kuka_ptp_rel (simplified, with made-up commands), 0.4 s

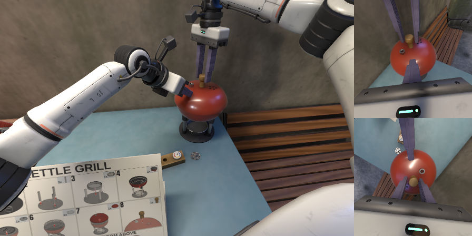R joints 119 38 -111 55 -70 101 -81, 564 -365 288, 0 0 -100, 100 9 0, 40. L joints 82 -11 -66 61 -107 57 -4, 537 -286 249, 25 -74 -63, -95 -31 0, 0. Torso joints 377. Base. Head -27 40. Camera 144 -37 516, 68 -35 -64, -45 -89 0

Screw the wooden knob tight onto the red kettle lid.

R: PTP_REL {A1 -1.82, A2 0.57, A3 4.39, A4 0.11, A5 -2.92, A6 1.58, A7 -42.22}
